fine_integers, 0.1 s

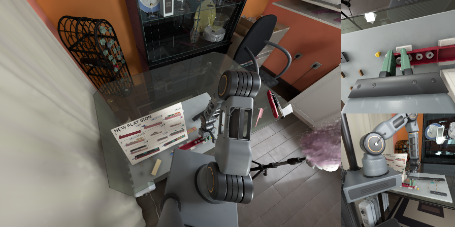R 337 -4 45, -27 -20 -94, -61 80 0, 15. Base. Head 12 58. Camera 7 181 828, 52 11 -85, 21 -98 0
33745,-440,4544,8987,-26611,1538,1495,0,0,0,2080,10127

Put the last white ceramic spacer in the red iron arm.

33733,-438,4548,9103,-26575,1559,2995,-1,0,3,2079,10126
